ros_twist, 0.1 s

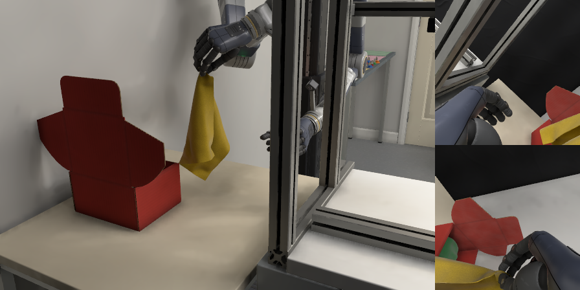R 545 -16 357, 3 -66 -75, 95 -21 22, 0, tips 15 42 122, 21 56 125, 5 56 125, -13 52 122, -28 54 109. L 453 114 165, 63 -75 -21, -76 -65 1, 45, tips 15 -17 124, 21 -77 125, 4 -77 126, -13 -78 122, -27 -80 110. Base. Camera 1452 559 549, -81 -49 -34, -51 86 -3

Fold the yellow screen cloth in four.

right_twist: {linear: {x: 0.000, y: 0.000, z: 0.000}, angular: {x: 0.00, y: 0.00, z: 0.00}}
right_gripper: {position: 0.000}
right_thumb: {thumb_x: 0.000, thumb_y: 0.000, thumb_z: 0.000}
right_index: {index_x: 0.000, index_y: 0.000, index_z: 0.000}
right_middle: {middle_x: 0.000, middle_y: 0.000, middle_z: 0.000}
right_ring: {ring_x: 0.000, ring_y: 0.000, ring_z: 0.000}
right_little: {little_x: 0.000, little_y: 0.000, little_z: 0.000}
left_twist: {linear: {x: 0.000, y: 0.000, z: 0.000}, angular: {x: 0.00, y: 0.00, z: 0.00}}
left_gripper: {position: 0.046}
left_thumb: {thumb_x: 0.000, thumb_y: 0.000, thumb_z: 0.000}
left_index: {index_x: 0.000, index_y: 0.000, index_z: 0.000}
left_middle: {middle_x: 0.000, middle_y: 0.000, middle_z: 0.000}
left_ring: {ring_x: 0.000, ring_y: 0.000, ring_z: 0.000}
left_little: {little_x: 0.000, little_y: 0.000, little_z: 0.000}
cmd_vel: {linear: {x: 0.000, y: 0.000}, angular: {z: 0.00}}
